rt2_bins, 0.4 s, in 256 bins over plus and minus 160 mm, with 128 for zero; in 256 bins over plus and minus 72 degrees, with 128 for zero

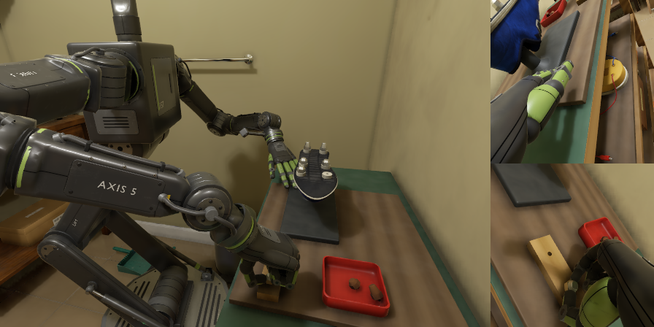R 386 -413 24, 1 0 -100, 95 32 1, 4, tips 18 32 106, 19 60 108, 6 44 70, -10 40 63, -21 39 56. L 430 38 -3, 5 -15 -99, -31 94 -15, 28, tips 56 -104 74, 26 -141 101, 5 -154 102, -18 -145 97, -40 -123 85. Base. Camera 364 -771 400, -5 92 -38, 100 5 -2

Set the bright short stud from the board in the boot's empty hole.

0 130 132 154 128 128 136 255 128 128 128 128 128 128 128 128 125 128 128 126 128 128 126 128 128 128 128 128 128 220 128 128 128 128 128 128 128 127 128 128 128 128 128 128 128 128 128 128
